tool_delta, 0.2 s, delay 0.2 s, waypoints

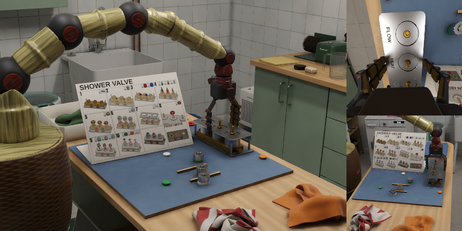R 196 666 1830, 1 100 0, -85 1 -53, 109. Base. Camera 755, 0 32 95, 100 -1 0

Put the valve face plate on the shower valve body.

R500500508500501499489 B500500500
